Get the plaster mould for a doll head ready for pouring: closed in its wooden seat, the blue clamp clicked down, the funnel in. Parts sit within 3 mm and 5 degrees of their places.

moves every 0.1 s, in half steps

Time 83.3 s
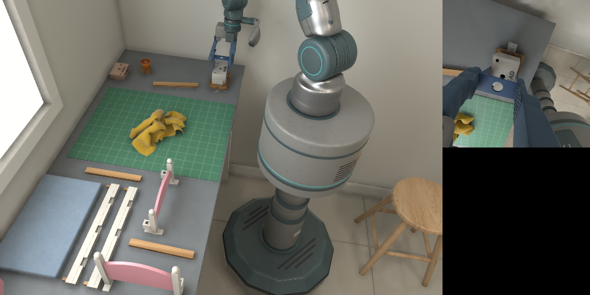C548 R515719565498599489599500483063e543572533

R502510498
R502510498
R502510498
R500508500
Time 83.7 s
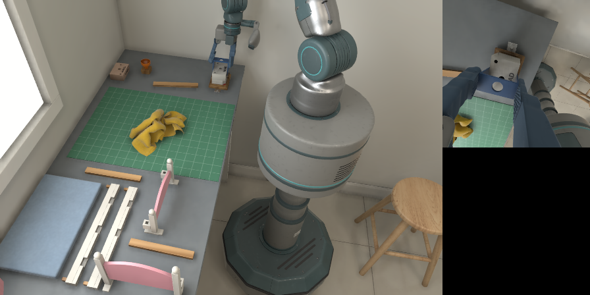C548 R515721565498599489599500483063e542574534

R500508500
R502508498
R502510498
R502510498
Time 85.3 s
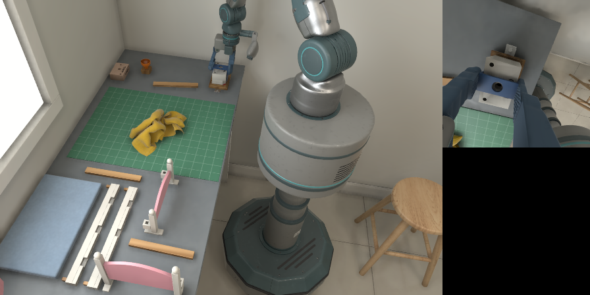C548 R515729565500600500599500483063e537577535

R499500496502500500500
hold
R502500498
hold
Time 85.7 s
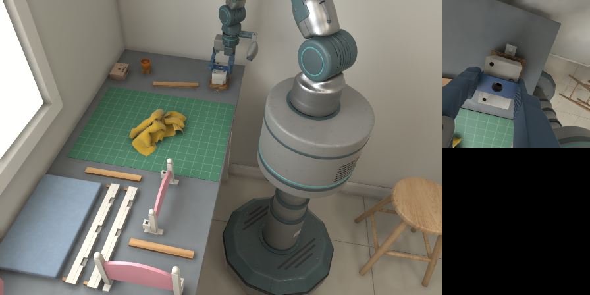C548 R515729565500600501599500483063e537577535

R502502498
R502508498
R502512498
R502518500
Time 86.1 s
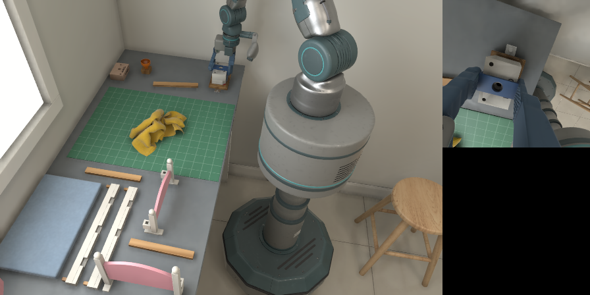C548 R515730565499600501599501483063e537578535

R502522500
hold
R502524498
hold
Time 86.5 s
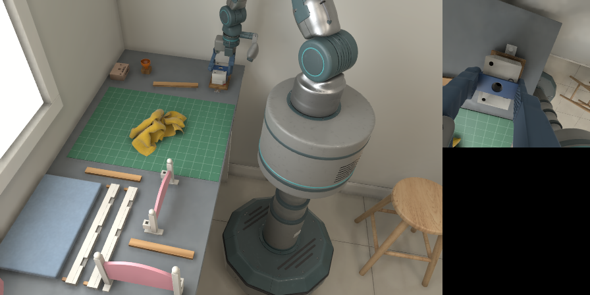C548 R515730565499600501599501483063e537578536

R502518500
R502510500
R502502500
R502494500
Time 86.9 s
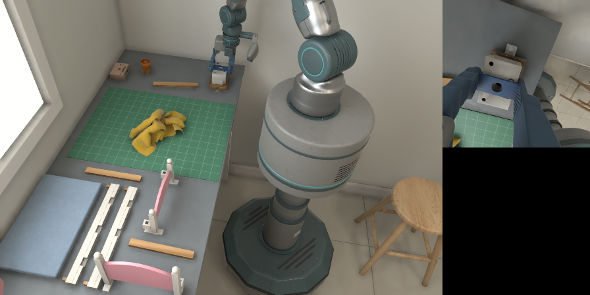C548 R515730565499600501599501483063e537578535

R502492500
R502490500
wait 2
R502496498500500500500
hold
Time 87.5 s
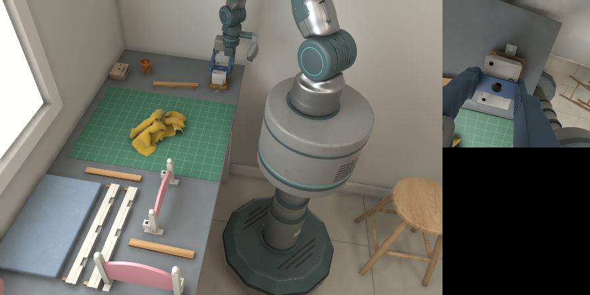C548 R515730565499600501599501484063e537577535

hold
hold
R502498498
hold
hold
hold
R502498498500500500513
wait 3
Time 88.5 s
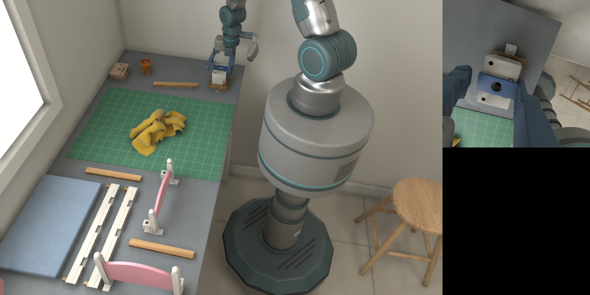C548 R515730565499600501599501484076e537577535

hold
R504496499
R508494499500500498500
R508484499
R502470498500500500479
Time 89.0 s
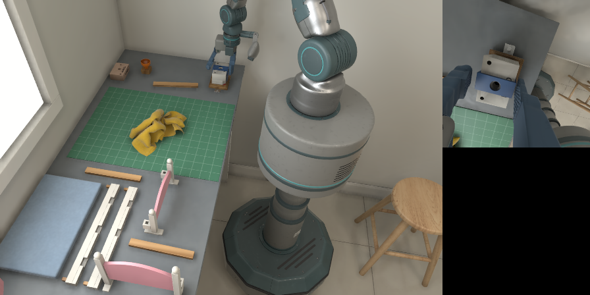C548 R516729565500600501599500484076e538576535

R496452499
R488442500500502500500
R464456504
R437476509500502500500
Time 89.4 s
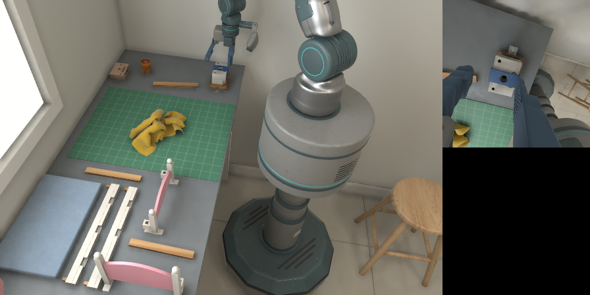C548 R514719565500600501598500483075e540571529

R403492515498504500500
R381498517500506500500
R371500519500506500500
R371498519500506502500
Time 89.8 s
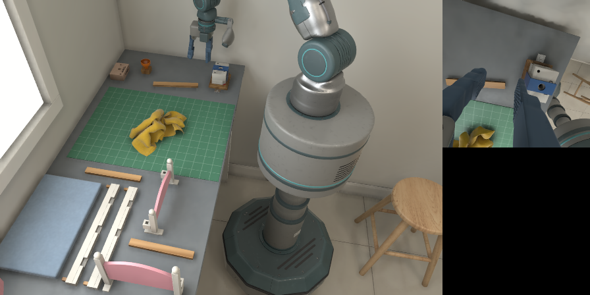C548 R489718569501600500598499479055e529578528

R371498519500506502500
R369498519500506502500
R369498519500504502500
R371498520501504502500
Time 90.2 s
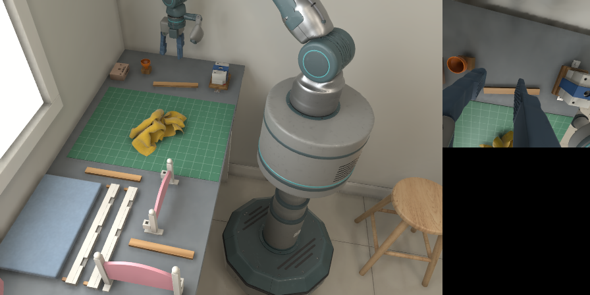C548 R460718573501600500597499475055e515590528

R379498519501506504500
R391500519501506504500
R419508514
R448518508
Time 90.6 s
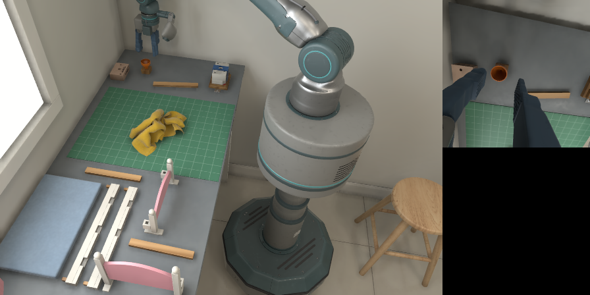C548 R437719576501600500596499472055e504606529

R478522505
R495520504
R502512501501502502500
hold
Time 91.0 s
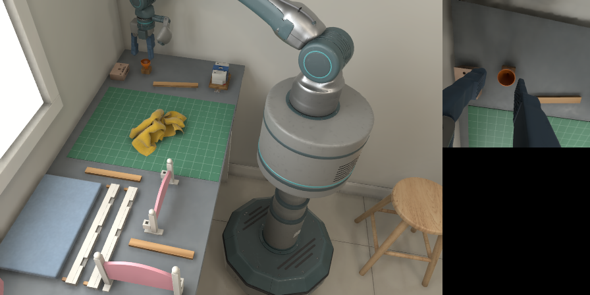C548 R434723577500600500596500471055e502612530

hold
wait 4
R504496501
hold
hold
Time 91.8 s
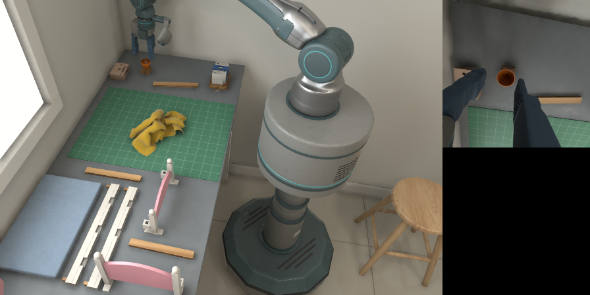C548 R434723577500600500596500471055e502612530

hold
R502504499
R504512499498498501500
R504524499
R504532499
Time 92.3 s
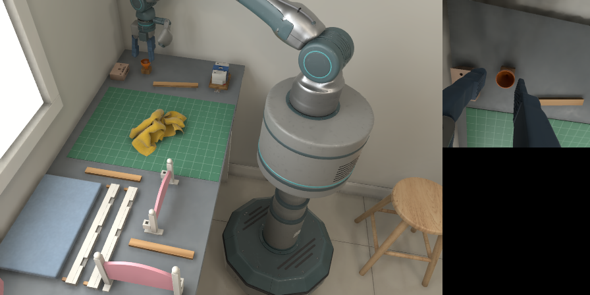C548 R434725577500600500596500472055e502614531

R504534499
R504530499
R502522499
R502512499501500502492
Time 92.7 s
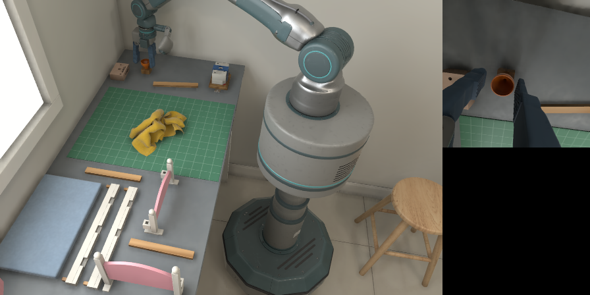C548 R434733577500600499596500472055e501618531

R500506500
R498500501
R498498501
hold
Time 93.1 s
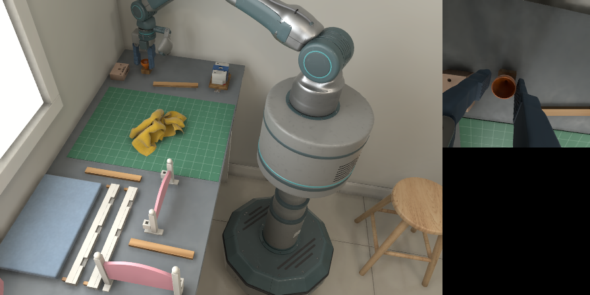C548 R433734577499600500596500472047e500619532

hold
R504496499500500500489
hold
hold
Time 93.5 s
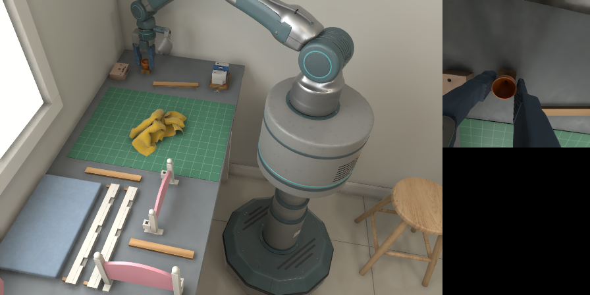C548 R433734577500600500596500472039e500619532

hold
R502496499500500500497
hold
hold
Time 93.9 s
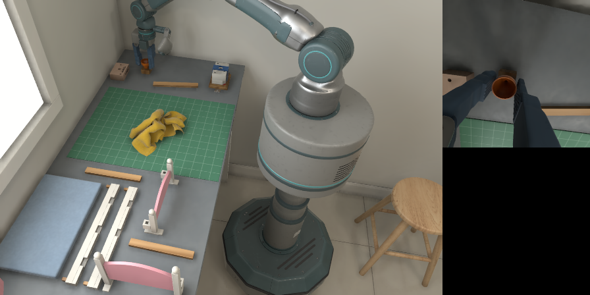C548 R433734577500600500596500472038e500620532

R502484499
R504466499
R506438500
R514416498
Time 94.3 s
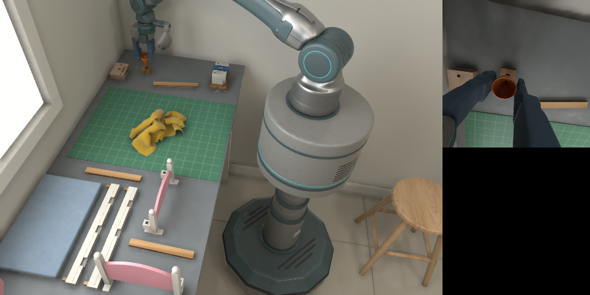C548 R433726577500600500596500472038e501615531

R536408495500498500500
R566420489
R597444484499496498500
R621468480499494498500
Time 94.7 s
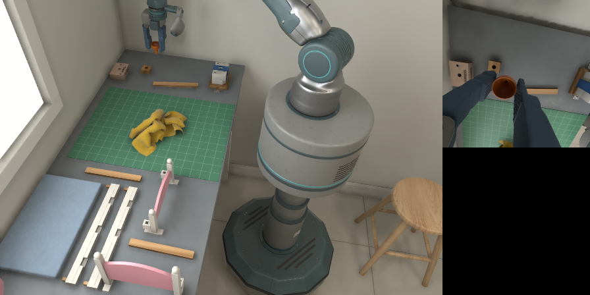C548 R449711575500600500597500474038e511595528

R633488480499494496500
R635496479499494496500
R635498478497494497500
R636498476497494497500
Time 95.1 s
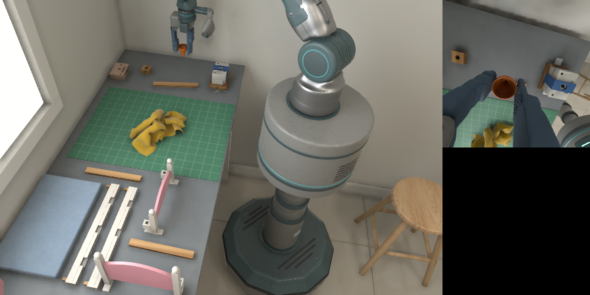C548 R477711570501600499598499478038e524580526

R637498477499494496500
R635498479499496496500
R623498481499496496500
R607502483499496496500
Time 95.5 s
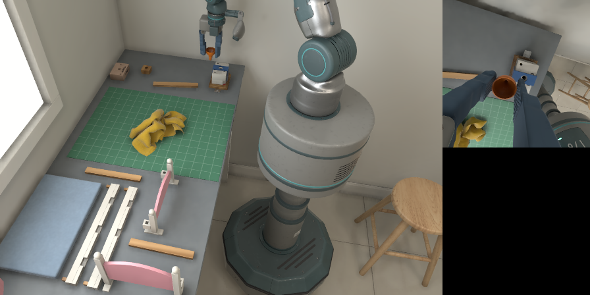C548 R504711566502600499598498482038e538570525

R575514488499496496500
R543524493
R518528496
R505522497
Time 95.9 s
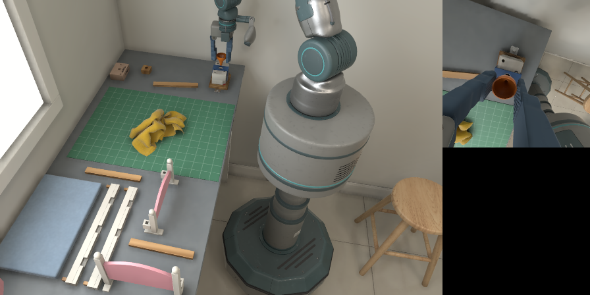C548 R512716565503600499598496483038e541570527

R502510498
hold
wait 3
R500500498
hold
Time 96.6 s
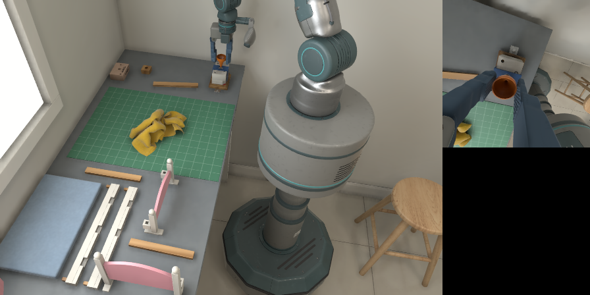C548 R512717565504600499598496483038e540571528

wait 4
R500498498
hold
hold
hold
R502502498
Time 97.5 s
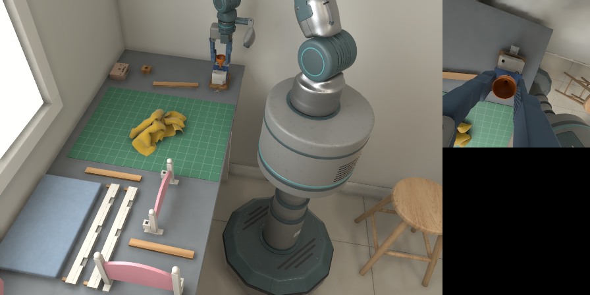C548 R512717565504600499598496483038e539571528

R502504498
R502508500
R502508500
R502508498
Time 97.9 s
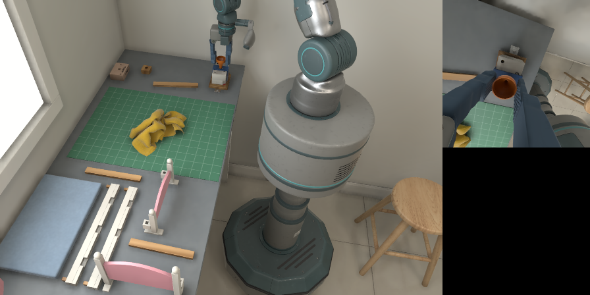C548 R512719565504600499598496483038e539572529

R502508498
R502508498
R502508500
R502508500
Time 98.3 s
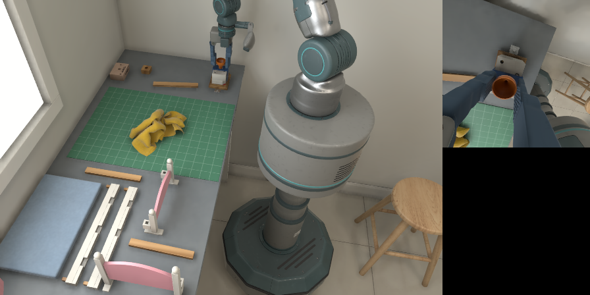C548 R512721565504600499598496483038e538573530

R502506498
R500506498
R500504498
hold
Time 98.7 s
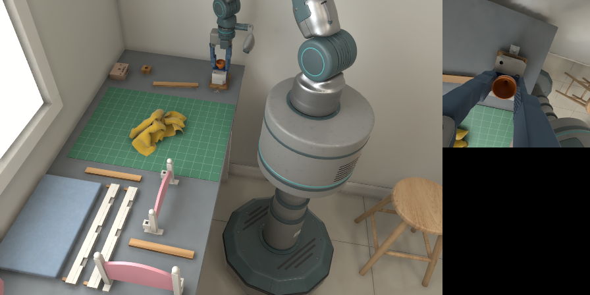C548 R512723565504600499598496483038e537574531

R502498500
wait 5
R502498498500498500515
hold
R502498498500500500500
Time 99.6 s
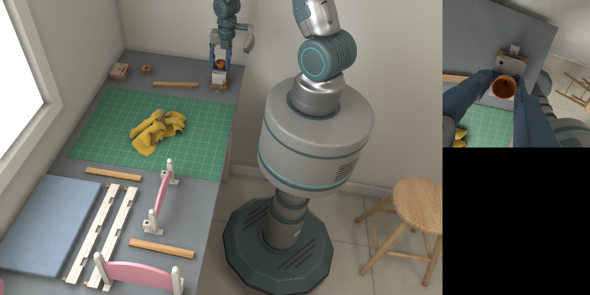C548 R512723565504600499599496484054e537574531

hold
hold
R504496499
R508492498
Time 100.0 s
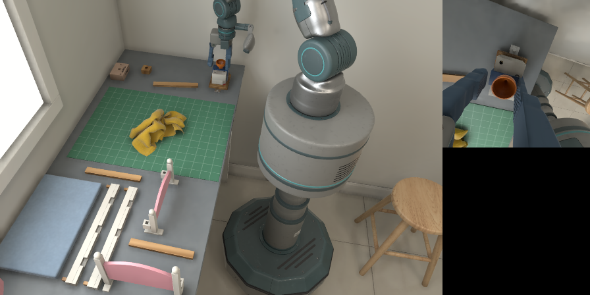C548 R512723565504600499599496484053e537574531

R506484499
R502472500500500500536
R500454500
R502438498
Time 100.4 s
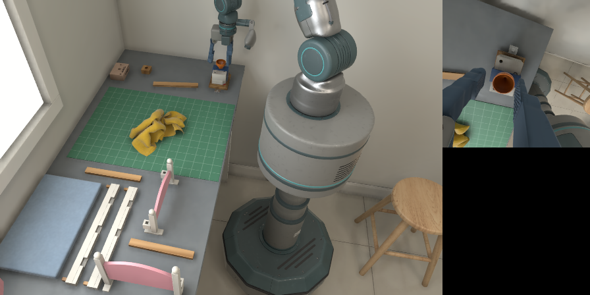C548 R513717565504600499599496484065e540571528

R502424498
R502420498
R500426500
R500440500
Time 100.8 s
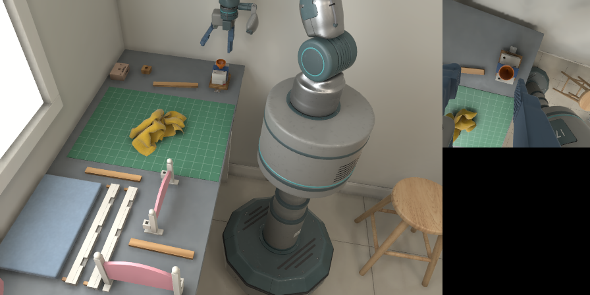C548 R513701565504600499599496484089e547562519

R500458500
R502474498
R502486498
hold
